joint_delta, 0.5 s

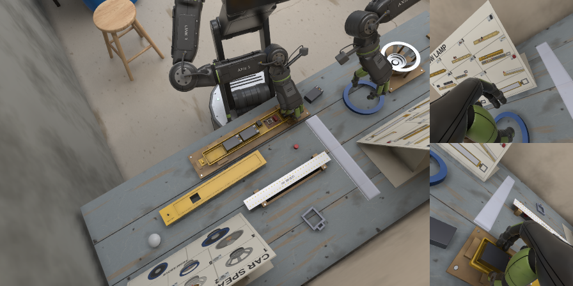R joints 53 25 -85 116 19 -84 74, 406 0 38, 1 1 -100, 97 25 1, 44, tips 15 16 125, 24 75 125, 6 75 125, -10 41 61, -21 39 56. L joints 97 45 -108 121 52 -89 110, 466 205 156, 0 1 -100, -86 -51 -1, 42, tips 15 -18 124, 24 -75 126, 6 -75 125, -10 -40 66, -21 -39 59. Torso joints 457. Base. Camera 828 -319 951, -38 2 -93, 26 96 -8

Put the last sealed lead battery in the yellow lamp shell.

R520490522524531462492502t500500500i500503500m500503500r500500504l500500504 Lt500500500i500500500m500500500r500500500l500500500 B500500500
